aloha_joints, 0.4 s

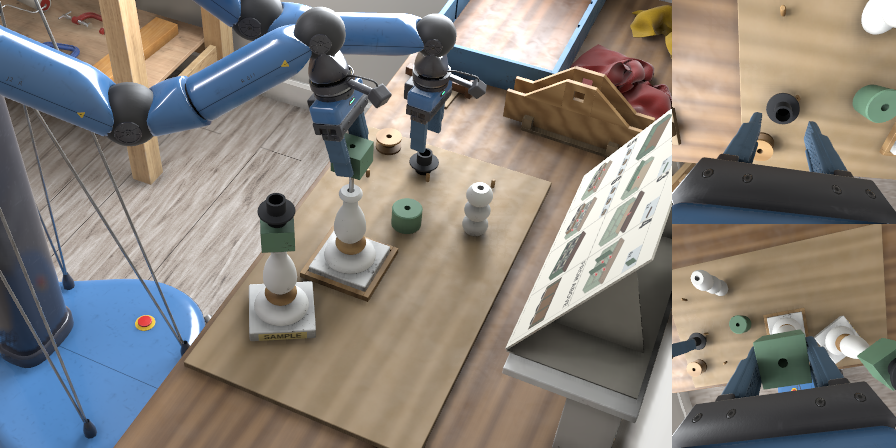R joints -32 48 72 -8 -107 -151, 636 96 266, 25 0 -97, 0 -100 0, 56. L joints 17 45 50 0 -94 159, 656 390 103, 0 0 -100, -7 -100 0, 57. Torso joints 675. Base. Camera 1120 -967 1267, -31 64 -70, 90 44 1
[0.295, 0.783, 0.868, 0.001, -1.649, 2.775, 0.61, -0.559, 0.843, 1.251, -0.143, -1.872, -2.642, 0.59, 0.675, 0.000, 0.000, 0.000]

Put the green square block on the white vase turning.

[0.294, 0.781, 0.872, 0.001, -1.651, 2.776, 0.61, -0.559, 0.835, 1.245, -0.143, -1.859, -2.640, 0.49, 0.675, 0.000, 0.000, 0.000]
